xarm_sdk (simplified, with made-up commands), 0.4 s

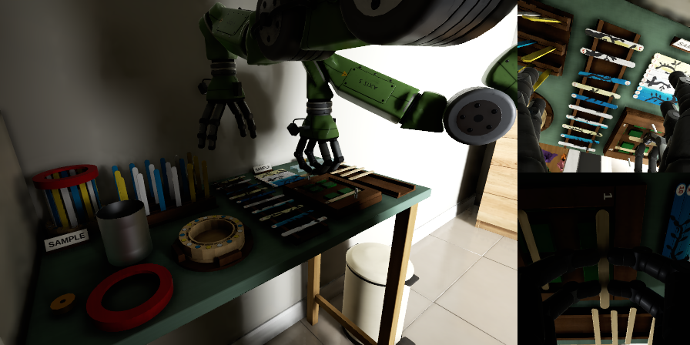R 446 -20 52, 0 0 -100, 100 2 0, 6, tips 18 -10 130, 18 11 131, -18 11 131, -18 -11 131. L 588 152 147, 0 0 -100, 32 -95 0, 126, tips 18 74 147, 18 -74 147, -18 -74 147, -18 74 147. Base. Camera -18 440 280, 81 -50 -33, -54 -84 -4
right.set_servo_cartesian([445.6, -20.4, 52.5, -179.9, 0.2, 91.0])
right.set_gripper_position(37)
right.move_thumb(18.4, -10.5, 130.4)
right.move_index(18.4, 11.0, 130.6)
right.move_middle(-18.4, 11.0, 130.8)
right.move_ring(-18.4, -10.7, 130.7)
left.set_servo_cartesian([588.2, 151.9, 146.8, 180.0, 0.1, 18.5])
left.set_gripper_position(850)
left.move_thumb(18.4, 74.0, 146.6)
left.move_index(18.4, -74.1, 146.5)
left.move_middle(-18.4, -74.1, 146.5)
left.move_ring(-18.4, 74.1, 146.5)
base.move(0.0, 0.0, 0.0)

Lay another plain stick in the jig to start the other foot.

right.set_servo_cartesian([445.6, -20.6, 49.0, -180.1, -0.1, 91.0])
right.set_gripper_position(0)
right.move_thumb(18.4, -8.1, 128.9)
right.move_index(18.4, 6.5, 128.1)
right.move_middle(-18.4, 6.1, 128.0)
right.move_ring(-18.4, -5.8, 127.9)
left.set_servo_cartesian([588.2, 151.7, 146.8, 180.0, 0.0, 18.5])
base.move(-0.1, 0.0, 0.0)
